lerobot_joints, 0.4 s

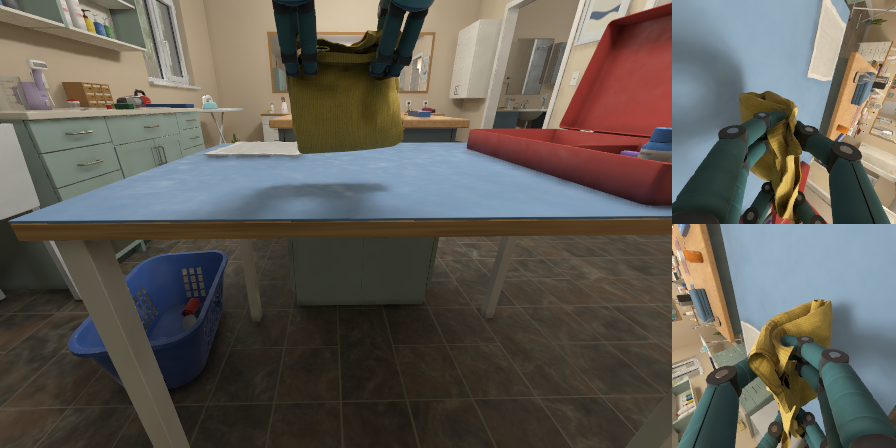R joints 140 60 -101 114 -119 62 91, 615 -63 183, 73 12 -68, -68 -5 -73, 2, tips 0 -14 147, 12 4 147, -12 5 148. L joints 140 52 -98 113 -118 75 103, 598 46 183, 74 2 -68, 67 8 73, 2, tips 0 13 146, 12 -6 148, -12 -6 148. Torso joints 373. Base. Head 0 24. Camera 186 0 129, 91 0 -41, 0 -100 0
{"right_j1.pos": 139.9, "right_j2.pos": 59.9, "right_j3.pos": -101.2, "right_j4.pos": 113.9, "right_j5.pos": -119.1, "right_j6.pos": 62.0, "right_j7.pos": 91.4, "right_grip.pos": 1, "right_thumb_x.pos": 0.0, "right_thumb_y.pos": -14.1, "right_thumb_z.pos": 146.6, "right_index_x.pos": 11.5, "right_index_y.pos": 4.4, "right_index_z.pos": 147.2, "right_middle_x.pos": -11.5, "right_middle_y.pos": 4.9, "right_middle_z.pos": 147.9, "left_j1.pos": 139.9, "left_j2.pos": 52.2, "left_j3.pos": -98.0, "left_j4.pos": 112.7, "left_j5.pos": -117.8, "left_j6.pos": 75.2, "left_j7.pos": 103.3, "left_grip.pos": 1, "left_thumb_x.pos": 0.0, "left_thumb_y.pos": 13.0, "left_thumb_z.pos": 145.8, "left_index_x.pos": 11.5, "left_index_y.pos": -5.8, "left_index_z.pos": 147.9, "left_middle_x.pos": -11.5, "left_middle_y.pos": -6.1, "left_middle_z.pos": 147.6, "t1.pos": 372.7, "forward.pos": 0.0, "left.pos": 0.0, "turn_left.pos": 0.0, "pan.pos": 0.0, "tilt.pos": 24.0}

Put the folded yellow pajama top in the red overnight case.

{"right_j1.pos": 139.4, "right_j2.pos": 58.6, "right_j3.pos": -99.4, "right_j4.pos": 103.1, "right_j5.pos": -111.4, "right_j6.pos": 56.4, "right_j7.pos": 77.1, "right_grip.pos": 0, "right_thumb_x.pos": 0.0, "right_thumb_y.pos": 12.9, "right_thumb_z.pos": 132.2, "right_index_x.pos": 11.5, "right_index_y.pos": -15.0, "right_index_z.pos": 136.2, "right_middle_x.pos": -11.5, "right_middle_y.pos": -16.7, "right_middle_z.pos": 136.2, "left_j1.pos": 140.4, "left_j2.pos": 50.4, "left_j3.pos": -96.8, "left_j4.pos": 103.4, "left_j5.pos": -113.4, "left_j6.pos": 75.7, "left_j7.pos": 97.9, "left_grip.pos": 0, "left_thumb_x.pos": 0.0, "left_thumb_y.pos": -12.5, "left_thumb_z.pos": 132.4, "left_index_x.pos": 11.5, "left_index_y.pos": 15.5, "left_index_z.pos": 136.8, "left_middle_x.pos": -11.5, "left_middle_y.pos": 14.8, "left_middle_z.pos": 136.7, "t1.pos": 372.7, "forward.pos": -0.2, "left.pos": 0.0, "turn_left.pos": 0.0, "pan.pos": -0.1, "tilt.pos": 23.9}
